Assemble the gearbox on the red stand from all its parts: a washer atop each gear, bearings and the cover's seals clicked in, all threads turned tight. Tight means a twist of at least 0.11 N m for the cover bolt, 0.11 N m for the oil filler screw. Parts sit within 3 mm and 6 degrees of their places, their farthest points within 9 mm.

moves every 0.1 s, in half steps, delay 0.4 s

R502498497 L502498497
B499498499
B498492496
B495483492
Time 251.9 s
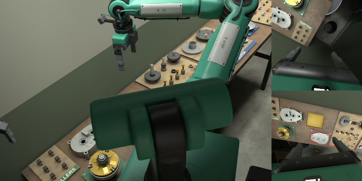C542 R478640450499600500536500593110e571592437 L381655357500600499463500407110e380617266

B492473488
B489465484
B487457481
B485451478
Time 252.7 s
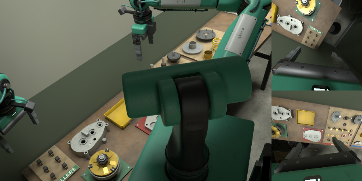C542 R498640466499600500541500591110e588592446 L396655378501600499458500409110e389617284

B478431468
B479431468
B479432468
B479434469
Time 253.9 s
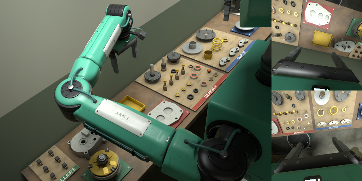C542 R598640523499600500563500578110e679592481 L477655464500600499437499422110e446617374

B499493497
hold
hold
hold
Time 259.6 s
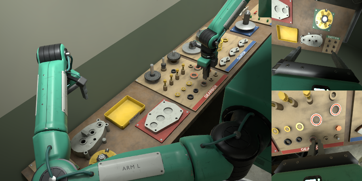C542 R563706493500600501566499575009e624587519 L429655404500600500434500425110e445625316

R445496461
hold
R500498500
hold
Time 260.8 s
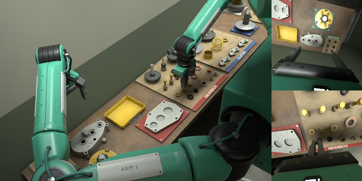C542 R536699475499600500567500575009e603598521 L428655404500600500434500425110e445626316

R568448560e609488491
R562460551
R548468539
R528484523
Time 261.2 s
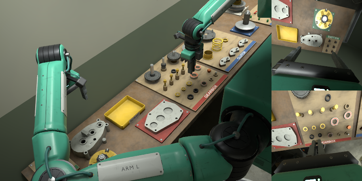C542 R546684483499600500566501575009e623592521 L429655404500600500434500425110e445626316

hold
hold
hold
hold
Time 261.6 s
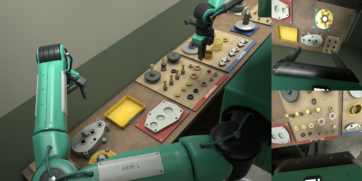C542 R558675494499600500566501575009e644592520 L429655404500600500434500425110e445626316

hold
R504496498
hold
hold
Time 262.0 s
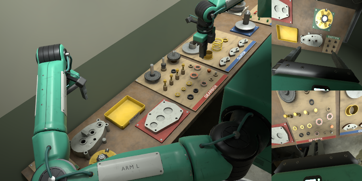C542 R559674495500600500567500575009e645592519 L428655404500600500434500425110e445626316

hold
R503498499500502500500
R504498501
R507496504500502500500
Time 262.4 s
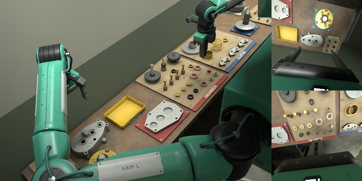C542 R560674495500600500567500575009e646592519 L429655404500600500434500425110e445626316

R511496509500502500500
R513494513500504500500e512496496
R517494518500506500500e519494493
R519492522500508500500e520494492
R522490524500508500500e526498491
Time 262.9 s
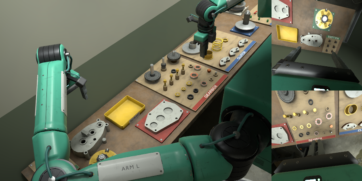C542 R560674496500600500567500574009e646592519 L428655404500600500434500425110e445626316

R525488527500508500500e528498490
R530490530500510500500e534498489
R534490532501512498500e534498489
R537490532501512498500e535500487
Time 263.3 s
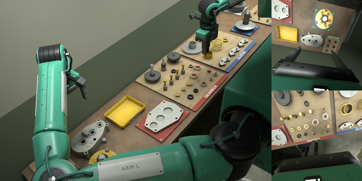C542 R564673500500600500571500571009e651592518 L429655404500600500434500425110e445626316

R538490533500512500500e539502485
R541490532500514500500e543502483
R544490532500514500500e541504482
R545494530501514498500e541504482
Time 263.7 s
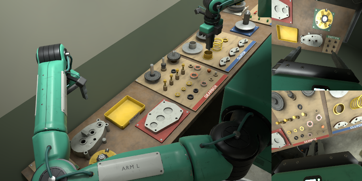C542 R570671507500600500576500565009e659592515 L429655404500600500434500425110e445625316

R546496528503514499500e541508482
R546498528503516499500e538512482
R548500525500516500500e538516482
R548506522500514500500e538518482
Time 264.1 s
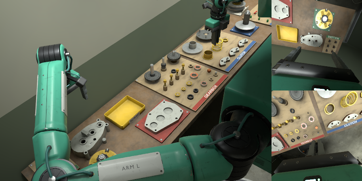C542 R578669514499600499582501558009e668593512 L429655404500600500434500425110e445626316

R547514520501514498500e538530487
R543522515501514498500e538556494
R533524508500510500500e534588503
R521522502500506500500e525604509
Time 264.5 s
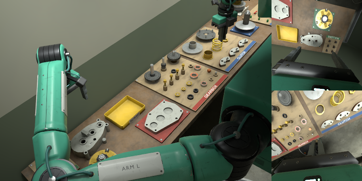C542 R588670519499600499587501548009e678597508 L429655404500600500434500425110e445626316

R513520499e511610512
R510512499501502498500e506600509
R508506498e497590508
R503502495e490568508
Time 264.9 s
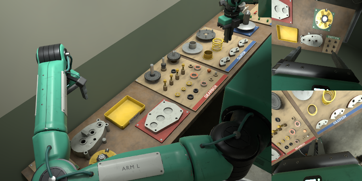C542 R595674522499600499591501541009e687610506 L429655404500600500434500425110e445626316

R500506493e494524506
R500512493e499498504
R497514493500498500500e497500505
R492516490e492514509
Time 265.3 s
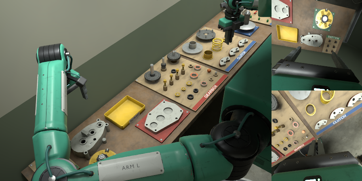C542 R596677522500600499592501540009e688632508 L429655404500600500434500425110e445625316

R488518489500496500500e487524513
R483520489500494500500e484528513
R480516487499492502500e478524514
R477516484500492500500e474524517
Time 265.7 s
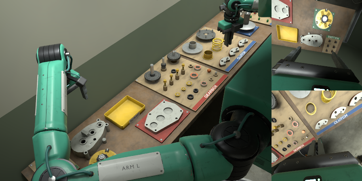C542 R595680521500600500591500540009e688633508 L429655404500600500434500425110e445625316

R472514484502490501500e471522519
R470512484500490500500e467518521
R468510483500488500500e461514522
R466506482500488500500e461510522
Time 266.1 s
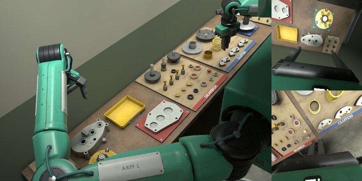C542 R591684519500600499590500544009e685637510 L429655404500600500434500425110e445626316

R466504482499488502500e462506520
R467502485499486502500e465500520
R468502486502486501500e461498519
R471500486502486501500e462494518
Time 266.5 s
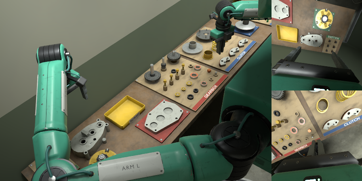C542 R585687516500600500586500552009e678640514 L429655404500600500434500425110e445625316

R473498487500488500500e467494517
R475494488500488500500e470490516
R476494489500488500500e468486515
R478494490499488502500e471488512
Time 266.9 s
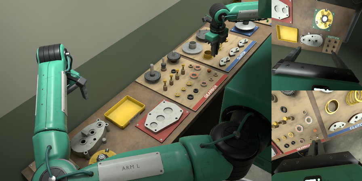C542 R577687513500600500580500560009e671640518 L429655404500600500434500425110e445626316

R481492492499490502500e474486509
R483494493500490500500e476484510
R486492496500492500500e477484509
R488492497500494500500e483486508
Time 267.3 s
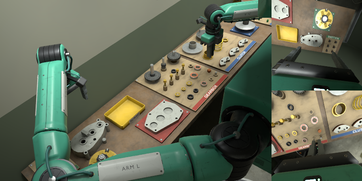C542 R572687511500600500575500566009e665638521 L429655404500600500434500425110e445626316

R491492496500494500500e484488506
R492494497500494500500e487490506
R494494498500494500500e487488506
R497494498e491490503
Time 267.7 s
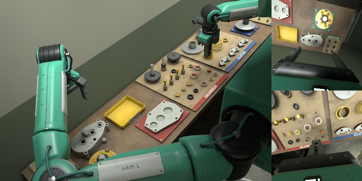C542 R568686510500600500570500571009e661635523 L429655404500600500434500425110e445625316

R497496498e495496504
Re493500503
R501498498500498500500
hold
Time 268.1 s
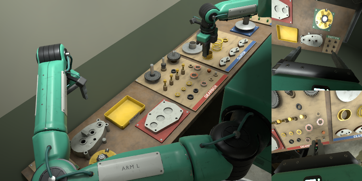C542 R566685510500600500567500574009e659632524 L429655404500600500434500425110e445625316

hold
R501498498
R494490494
R484474484
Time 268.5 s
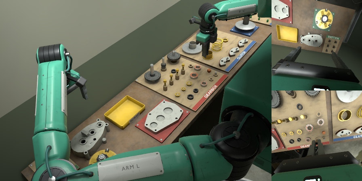C542 R566684510500600500566500575009e658631524 L429655404500600500434500425110e445626316

R462472463
R436482441
R419496427502500501500
R415504422
R416510420
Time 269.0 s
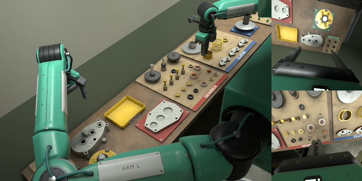C542 R564681508500600500566500575009e656631525 L429655404500600500434500425110e445626316

R415512419
R415514422
R417516423
R416520424
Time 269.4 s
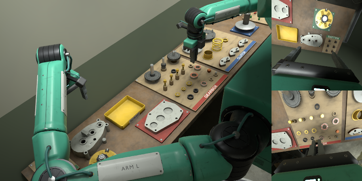C542 R547681493500600500566500575009e636631529 L428655404500600500434500425110e445626316

R416522424
R417526423
R419528424
R419534427
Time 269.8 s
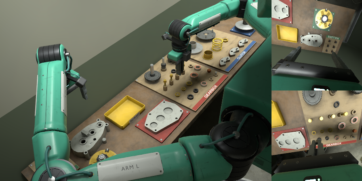C542 R529684477500600500567500575009e610633528 L428655404500600500434500425110e445626316

R422540429
R429548433
R436556441
R454558457
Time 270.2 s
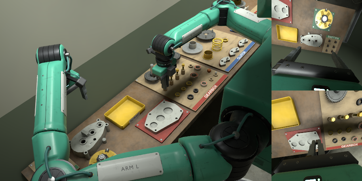C542 R511690461500600500567500575009e586637521 L428655404500600500434500425110e445626316

R474554478
R491538492
hold
hold
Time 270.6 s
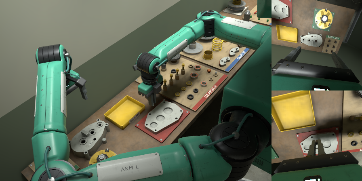C542 R496701447500600500567500575009e568643510 L428655404500600500434500425110e445626316

hold
hold
R502498501
hold
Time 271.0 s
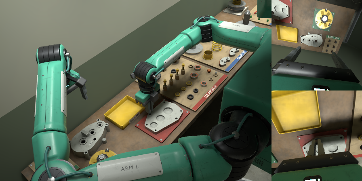C542 R493708446500600500567500575009e564647507 L428655404500600500434500425110e445625316

hold
hold
R503500499
R502504497
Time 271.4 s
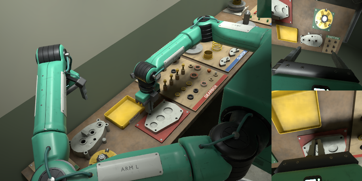C542 R493708446500600500567500575009e564647507 L428655404500600500434500425110e445625316

R503508495
R503510495
R504508498
R503510499
R503510502
R503512502
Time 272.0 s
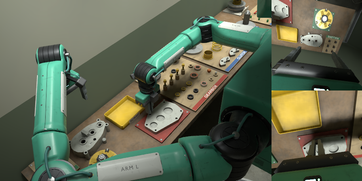C542 R493709445500600500567500575009e564648506 L428655404500600500434500425110e445626316

hold
hold
R502500501500500500500
hold
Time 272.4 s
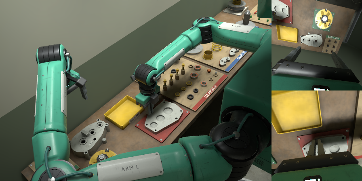C542 R493710445499600500567500575009e564648506 L429655404500600500434500425110e445625316

hold
hold
R503498499
hold
hold
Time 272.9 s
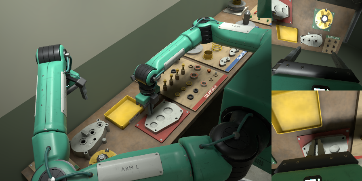C542 R493710445500600500566500575009e564649506 L428655404500600500434500425110e445626316

hold
R503498499500500500510
R503498499500500500509
hold
R502488501
R502474501502502501500
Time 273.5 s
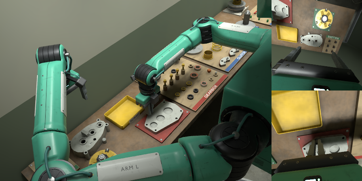C542 R493710445500600500567500575009e564649506 L428655404500600500434500425110e445626316

R502472501
hold
hold
R504500501500500500483
